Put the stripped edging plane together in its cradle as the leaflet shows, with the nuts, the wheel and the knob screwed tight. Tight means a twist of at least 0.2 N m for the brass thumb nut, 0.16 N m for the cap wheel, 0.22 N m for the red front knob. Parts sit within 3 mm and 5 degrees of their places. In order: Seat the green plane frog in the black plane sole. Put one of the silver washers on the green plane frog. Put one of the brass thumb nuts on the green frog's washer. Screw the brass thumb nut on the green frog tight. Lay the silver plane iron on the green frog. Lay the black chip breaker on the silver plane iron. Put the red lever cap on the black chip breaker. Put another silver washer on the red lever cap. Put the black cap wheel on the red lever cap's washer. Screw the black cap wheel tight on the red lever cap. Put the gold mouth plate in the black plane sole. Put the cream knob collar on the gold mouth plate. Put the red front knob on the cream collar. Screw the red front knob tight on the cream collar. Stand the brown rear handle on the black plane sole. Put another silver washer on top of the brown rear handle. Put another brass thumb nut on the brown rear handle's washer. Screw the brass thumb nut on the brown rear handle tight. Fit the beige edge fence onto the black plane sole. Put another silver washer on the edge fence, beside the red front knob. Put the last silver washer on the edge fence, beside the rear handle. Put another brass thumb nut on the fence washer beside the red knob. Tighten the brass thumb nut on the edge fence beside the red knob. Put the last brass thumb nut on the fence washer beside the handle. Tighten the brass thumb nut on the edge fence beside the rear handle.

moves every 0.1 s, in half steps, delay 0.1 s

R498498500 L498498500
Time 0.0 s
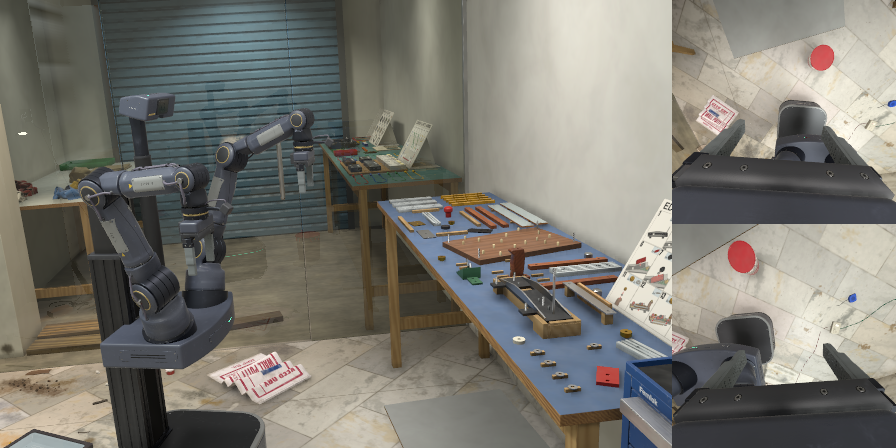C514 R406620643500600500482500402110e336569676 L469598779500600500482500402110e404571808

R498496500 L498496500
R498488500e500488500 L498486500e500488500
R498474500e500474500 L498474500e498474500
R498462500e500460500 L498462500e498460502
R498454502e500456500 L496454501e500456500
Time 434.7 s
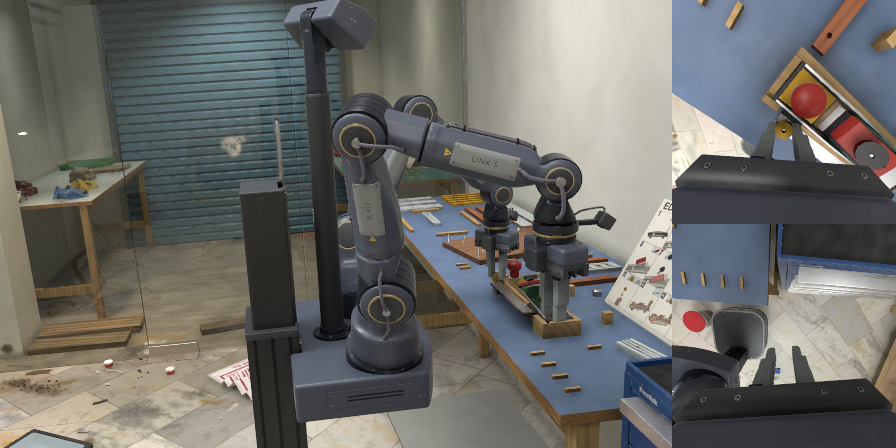C514 R582606496500600500527500404023e508525511 L600646662500600500540500408024e545531653

L499498501501614499500
L499498501501612499500
L499498501501614501500
L499498501503614500500
L499498501501612499500
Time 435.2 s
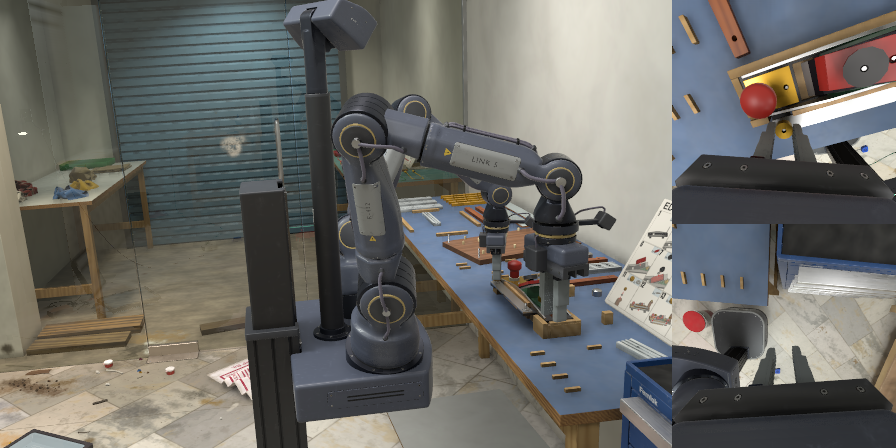C514 R582606496500600500527500404023e508525511 L600646662500600500453500412024e543533662

L499498501500614500500
L499498501500610500500
L499498501500614500500
L499498501501612499500
L499498501501610499500
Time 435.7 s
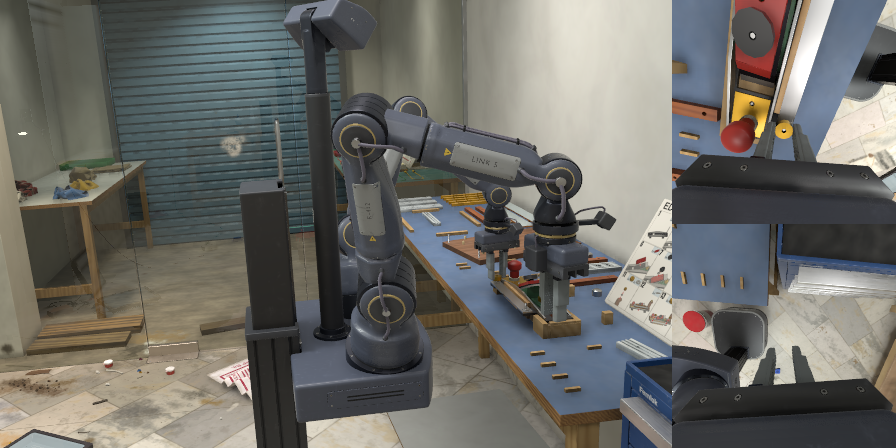C514 R582606496500600500527500404023e508525511 L600646662500600500400500493024e542535669

L499498501500610500500
L499498501500614500500e497508519
L499498501500616500500
L499498501501606499500
L499498501501568499500
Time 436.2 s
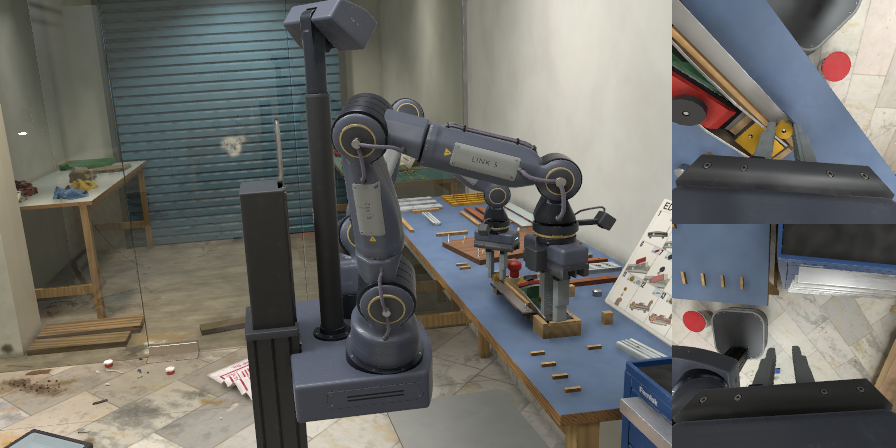C514 R582606496500600500527500404023e508525511 L600646662500600500439500579024e541537675

L500498503500528500500
hold
hold
L499498501500500500500
hold
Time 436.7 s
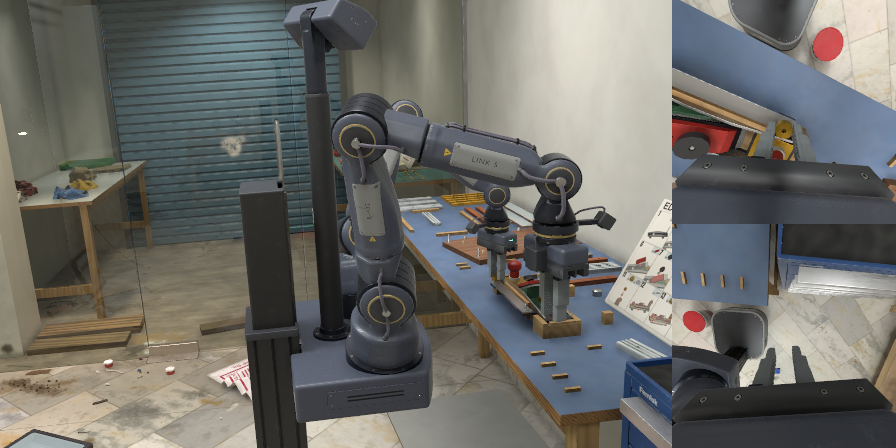C514 R582606496500600500527500404023e508525511 L600646662499600500457500590024e541537676

hold
hold
L497498500500500500500
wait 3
L497498500500498500515
L499498501501496499507
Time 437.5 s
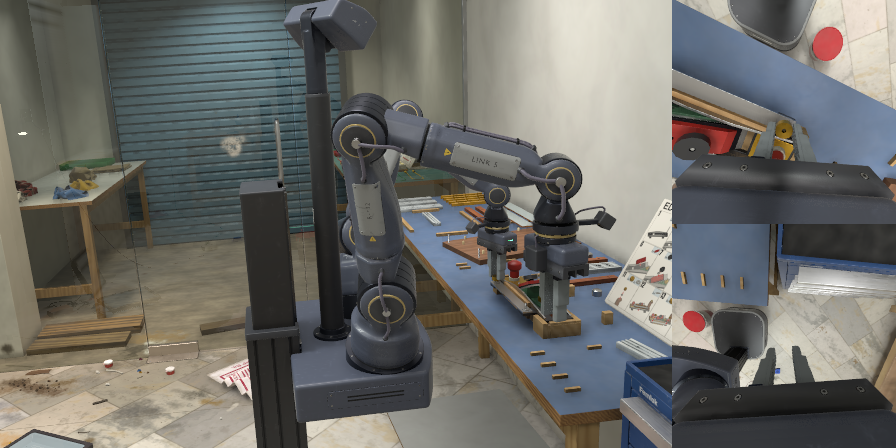C514 R582606497500600500527500404023e508525511 L600646662499600500458500591024e541537676

L499498501501486499500
L499500501500448497500
L500500500499410499500
L499498499500390500500
L499498499500384500500
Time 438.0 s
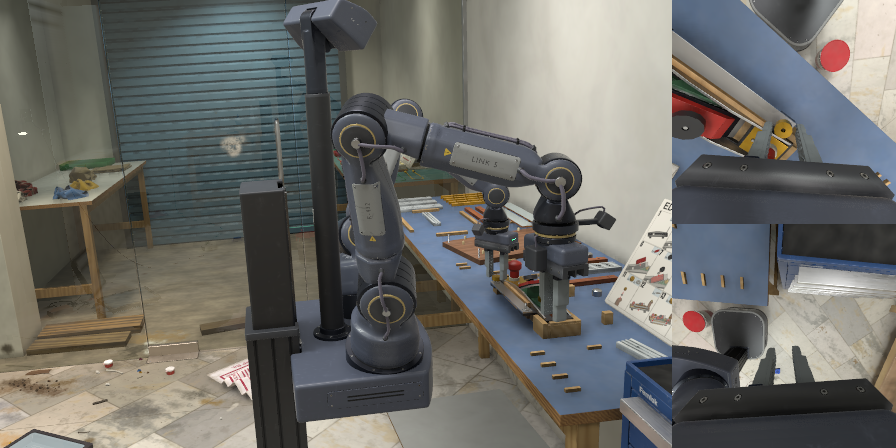C514 R582606497500600500527500404023e508525511 L600646662500600500423500564031e541536672

L497500500500382500500
L497500500499380499500
L499498499499382499500
L499498499500380500500
L499498501499384501500
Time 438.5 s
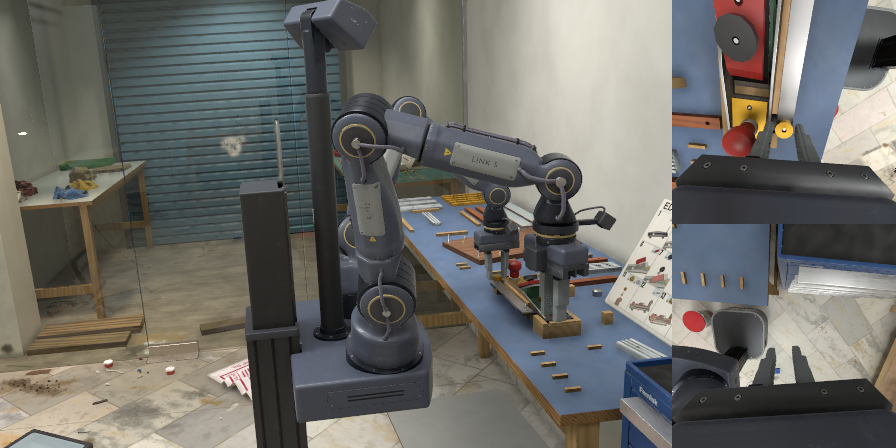C514 R582606497500600500527500404023e508525511 L600646662501600500406501466031e542533666

L499500501500382500500
L499500501500382500500
L499498499500382500500
L497498500499382499500e508494461
L497500500499386499500
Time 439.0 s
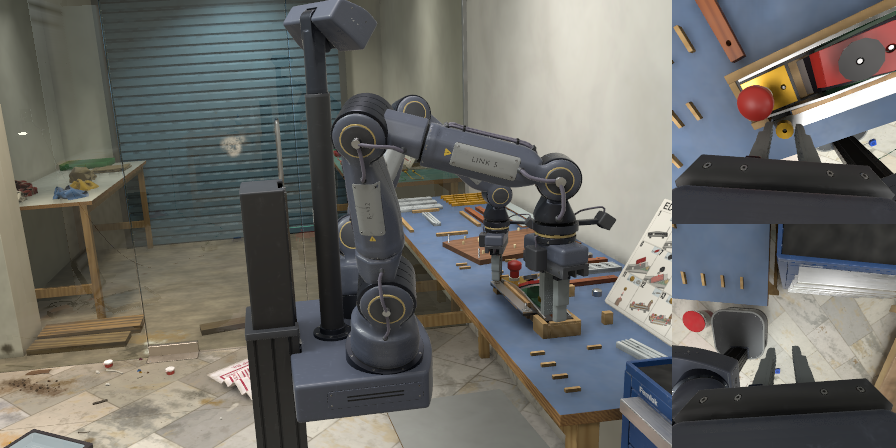C514 R582606497500600500527500404023e508525511 L600646662500600500483500402031e544532658

L497500500500386500500
L499498501500386500500
L499498499500382500500
L497498500499382499500
L497500500499384499500
